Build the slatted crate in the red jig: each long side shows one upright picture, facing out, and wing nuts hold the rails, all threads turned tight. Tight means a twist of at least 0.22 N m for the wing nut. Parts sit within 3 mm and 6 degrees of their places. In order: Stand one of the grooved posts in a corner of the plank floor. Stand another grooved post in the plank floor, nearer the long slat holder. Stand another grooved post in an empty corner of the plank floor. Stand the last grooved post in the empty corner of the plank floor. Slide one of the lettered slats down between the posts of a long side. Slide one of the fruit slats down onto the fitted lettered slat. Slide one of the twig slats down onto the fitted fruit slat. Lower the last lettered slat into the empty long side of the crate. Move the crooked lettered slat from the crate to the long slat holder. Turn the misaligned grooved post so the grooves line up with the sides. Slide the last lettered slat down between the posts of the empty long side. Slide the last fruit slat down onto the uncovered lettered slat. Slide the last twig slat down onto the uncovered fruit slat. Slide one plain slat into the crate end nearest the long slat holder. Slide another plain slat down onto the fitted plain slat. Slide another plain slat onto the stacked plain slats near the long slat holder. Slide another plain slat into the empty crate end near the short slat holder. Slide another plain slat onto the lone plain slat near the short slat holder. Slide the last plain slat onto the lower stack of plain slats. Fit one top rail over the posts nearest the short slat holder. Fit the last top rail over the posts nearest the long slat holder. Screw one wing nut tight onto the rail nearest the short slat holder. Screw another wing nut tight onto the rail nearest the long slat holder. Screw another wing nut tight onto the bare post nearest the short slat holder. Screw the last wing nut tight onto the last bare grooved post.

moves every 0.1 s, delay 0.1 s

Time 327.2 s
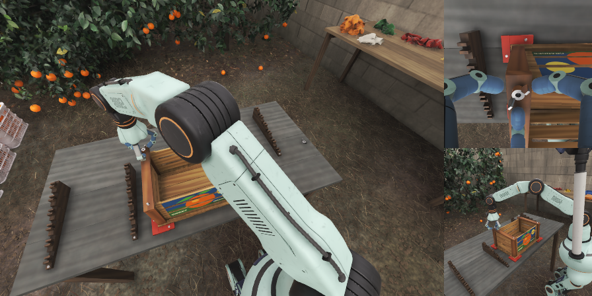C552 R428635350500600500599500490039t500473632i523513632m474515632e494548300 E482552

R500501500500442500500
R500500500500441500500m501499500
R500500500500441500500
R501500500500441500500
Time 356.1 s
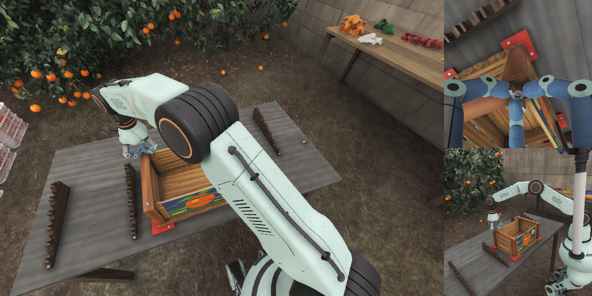C552 R427636350500600499560500580017t500482631i514508632m486506632e494549300 E482552

R500500500500456500500t500491501i508504500m490508500
R500500500500446500500t500499499i503502500m497503500
R500500500500445500500t500503499m501500501
R500500500500445500500
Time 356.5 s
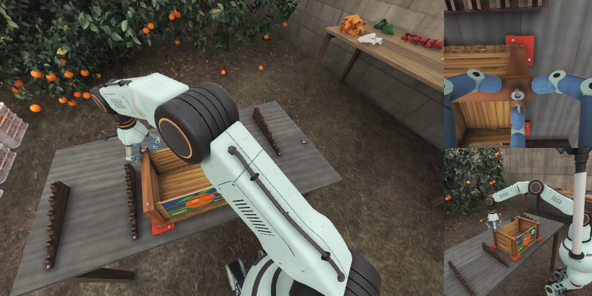C552 R427636350500600499501501600040t500471632i523513632m476514632e494549300 E482552

R500500500500445500500
R500500500500445500500
R500500500500444500500
R500500500500446500500
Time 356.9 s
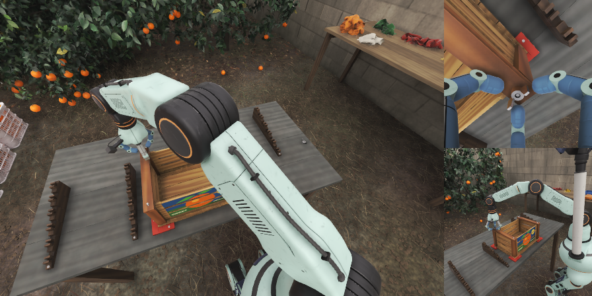C552 R427636350500600499427500568037t500473632i523513632m477513633e494549300 E482552

R500500500500446500500
R500500500500445500500
R500500500500445500500
R500500500501445500500
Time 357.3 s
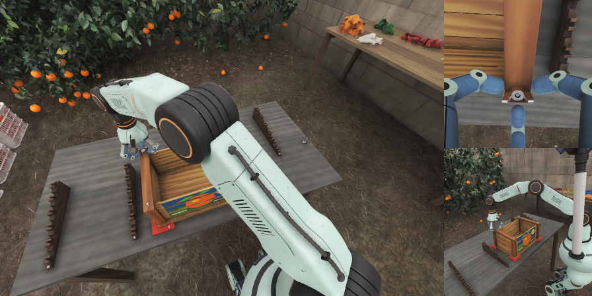C552 R427636350500600499400500504037t500473632i523513632m477513633e494549301 E482552

R500500500501445500500
R500500500500444500500
R500500500500446500500
R500500500500445500500
